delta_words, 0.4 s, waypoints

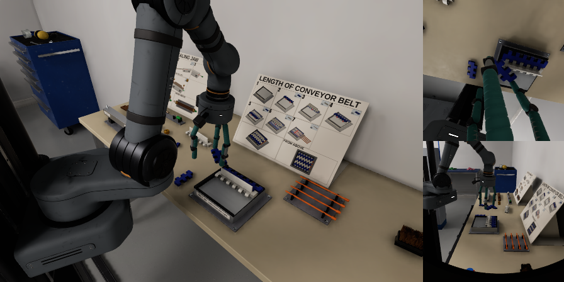R -6 466 633, -10 99 1, 97 10 21, 89. Base. Camera 589, 0 55 84, 100 1 0

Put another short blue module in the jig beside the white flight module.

R right 10 up 20 near 41 ccw 22 tipleft 1 close 2 B500500500
